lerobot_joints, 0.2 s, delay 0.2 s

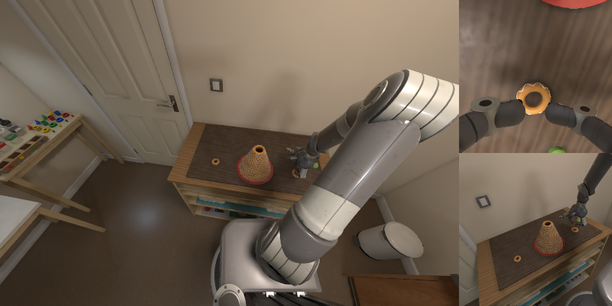R joints 41 32 12 121 -10 24 -35, 492 -234 106, 16 0 -99, 99 1 16, 18, tips 0 -22 158, 30 122 159, 0 20 160, -30 124 157. Torso joints 860. Base. Camera 15 156 872, 61 0 -79, 0 -100 0
{"j1.pos": 41.5, "j2.pos": 31.7, "j3.pos": 11.8, "j4.pos": 120.8, "j5.pos": -9.7, "j6.pos": 23.7, "j7.pos": -35.0, "grip.pos": 12, "thumb_x.pos": 0.0, "thumb_y.pos": -22.1, "thumb_z.pos": 157.8, "index_x.pos": 30.3, "index_y.pos": 122.1, "index_z.pos": 159.4, "middle_x.pos": 0.0, "middle_y.pos": 19.5, "middle_z.pos": 159.9, "ring_x.pos": -30.3, "ring_y.pos": 124.5, "ring_z.pos": 157.0, "t1.pos": 860.5, "forward.pos": 0.0, "left.pos": 0.0, "turn_left.pos": 0.0}

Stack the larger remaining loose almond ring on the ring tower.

{"j1.pos": 45.0, "j2.pos": 38.1, "j3.pos": 11.2, "j4.pos": 117.5, "j5.pos": -10.2, "j6.pos": 20.1, "j7.pos": -37.5, "grip.pos": 12, "thumb_x.pos": 0.0, "thumb_y.pos": -22.0, "thumb_z.pos": 157.9, "index_x.pos": 30.3, "index_y.pos": 125.4, "index_z.pos": 156.1, "middle_x.pos": 0.0, "middle_y.pos": 19.9, "middle_z.pos": 159.8, "ring_x.pos": -30.3, "ring_y.pos": 124.5, "ring_z.pos": 156.9, "t1.pos": 860.5, "forward.pos": 0.1, "left.pos": 0.0, "turn_left.pos": 0.0}
